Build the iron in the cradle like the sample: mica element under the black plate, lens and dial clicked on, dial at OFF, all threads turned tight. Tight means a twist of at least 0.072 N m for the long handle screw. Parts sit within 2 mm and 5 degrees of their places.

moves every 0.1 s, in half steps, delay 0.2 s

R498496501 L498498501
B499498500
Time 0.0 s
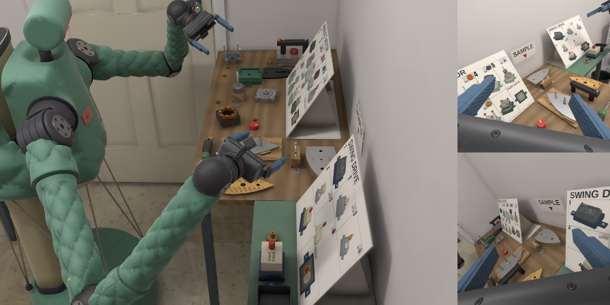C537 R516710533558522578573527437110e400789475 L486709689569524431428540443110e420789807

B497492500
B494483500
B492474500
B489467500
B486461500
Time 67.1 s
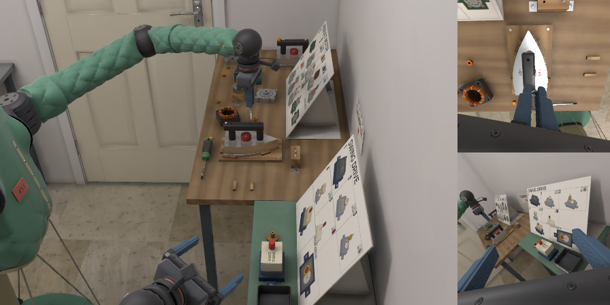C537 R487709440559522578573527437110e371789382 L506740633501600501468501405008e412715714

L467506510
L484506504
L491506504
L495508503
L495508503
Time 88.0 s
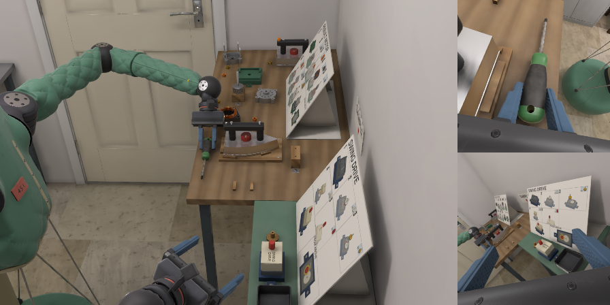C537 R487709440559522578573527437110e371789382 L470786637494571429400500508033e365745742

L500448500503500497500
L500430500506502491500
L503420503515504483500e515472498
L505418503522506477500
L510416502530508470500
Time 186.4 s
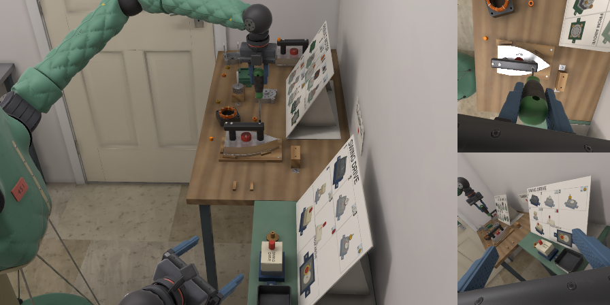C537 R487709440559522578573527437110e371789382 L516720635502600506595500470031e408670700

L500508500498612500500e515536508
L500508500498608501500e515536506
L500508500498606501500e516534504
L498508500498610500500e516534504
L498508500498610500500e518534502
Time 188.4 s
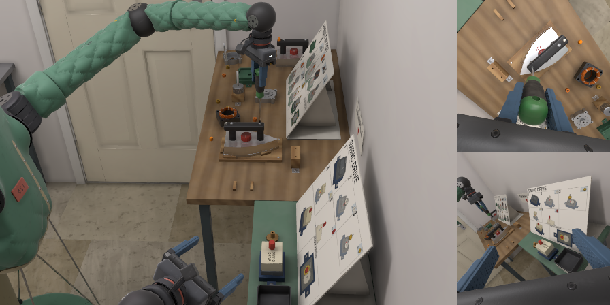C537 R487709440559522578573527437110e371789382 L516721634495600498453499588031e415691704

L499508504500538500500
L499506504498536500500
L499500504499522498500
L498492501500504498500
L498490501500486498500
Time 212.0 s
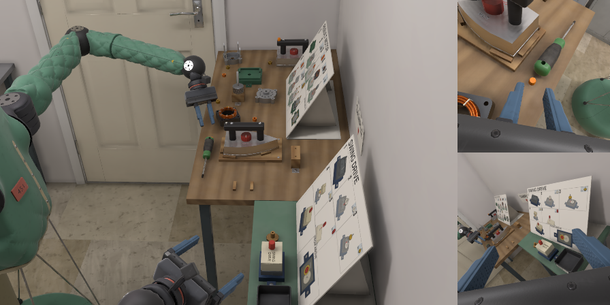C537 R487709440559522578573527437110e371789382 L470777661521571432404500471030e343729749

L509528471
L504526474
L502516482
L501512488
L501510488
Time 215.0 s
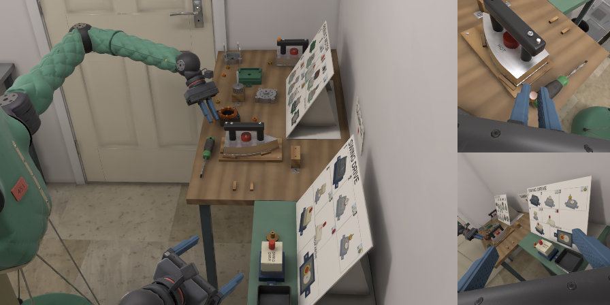C537 R487709440559522578573527437110e371789382 L477763649541571443419500441013e347726748

L537470458500462500500
L536488455500470500500
L525502465498480500500
L516506477500488500500
L507506489
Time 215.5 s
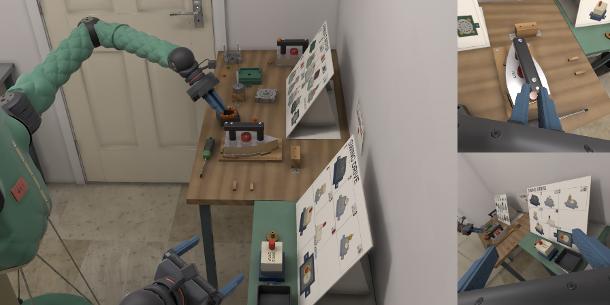C537 R487710440559522578573527437110e371789382 L487750640560571463448500415013e360719744

L501506496
L498506500
L498506500
L498508501
L498508501
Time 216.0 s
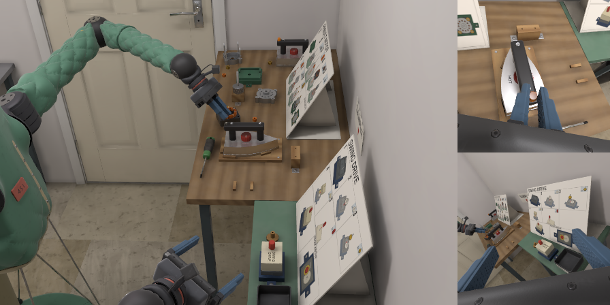C537 R487709440559522578573527437110e371789382 L489753636562571467452500412013e365718743

L498504501
hold
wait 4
L498498501
hold
hold
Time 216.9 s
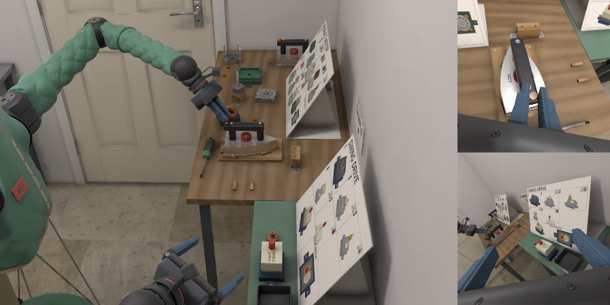C537 R487709440559522578573527437110e371789382 L489754636562571467452500412013e365719743

hold
L498498500499498498500
L500502500
L500506500
L498508500e509496496
L498508500
L498506501
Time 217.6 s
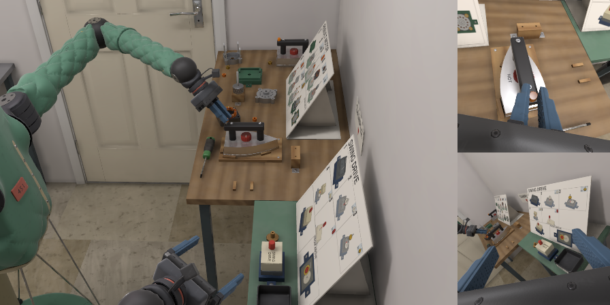C537 R487709440559522578573527437110e371789382 L490756636563570467453500412013e365719743

L498510501
L498510501
L498510501
L498514501
hold
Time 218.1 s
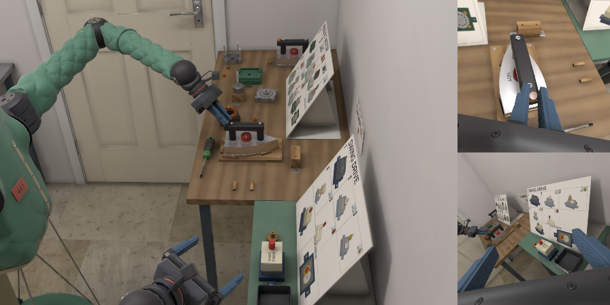C537 R487709440559522578573527437110e371789382 L490758636563570467453500412013e365719743

L498510501
L498506501
L498502501
L498496501
hold
hold
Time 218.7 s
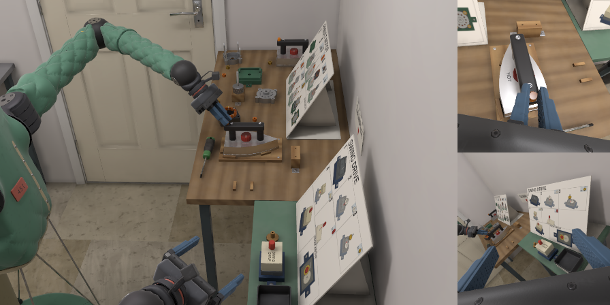C537 R487710440559522578573527437110e371789382 L490758636563570467453500412013e365719743

L498494501500500500515
hold
hold
hold
hold
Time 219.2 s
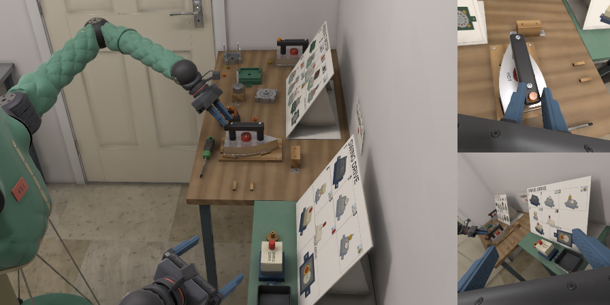C537 R487709440559522578573527437110e371789382 L490758636563570467453500412028e365719743

hold
L486486507
L474470512500500498512
L458450512
L442432510500500500531
L433418504e462488511
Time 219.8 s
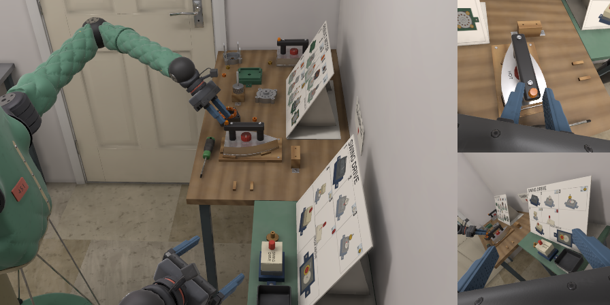C537 R487710440559522578573527437110e371789382 L488756637563570467453500412028e362719744

L429412497500502500540e468484506
L434418492500502500540e476488504
L442426492500500502536e485488502
L458446496
L472464497
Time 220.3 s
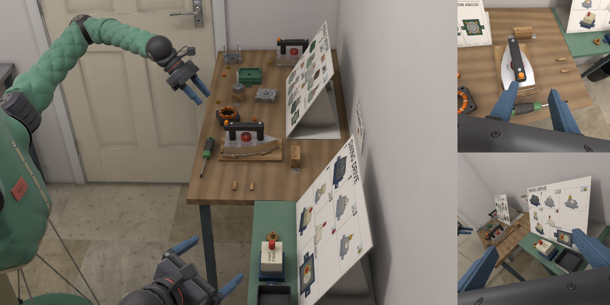C537 R487709440559522578573527437110e371789382 L470734637563570467453501412056e350717747

L484480498
hold
hold
hold
hold
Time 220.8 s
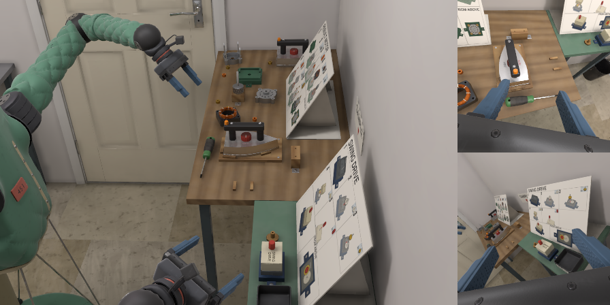C537 R487709440559522578573527437110e371789382 L463725637563570467453500412070e348716747

hold
hold
hold
hold
hold
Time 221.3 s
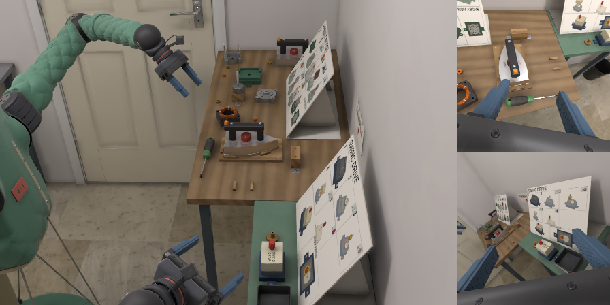C537 R487709440559522578573527437110e371789382 L463726637563570467453500412070e348716747

hold
hold
hold
hold
hold
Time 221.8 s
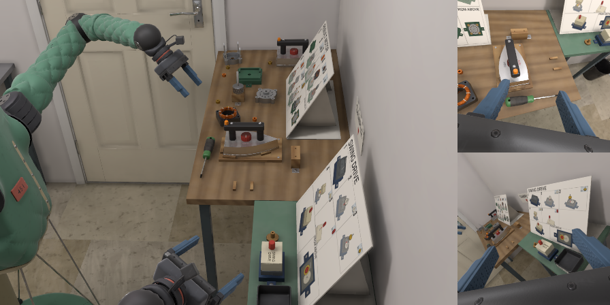C537 R487709440559522578573527437110e371789382 L464726637563570467453500412070e348716747

done
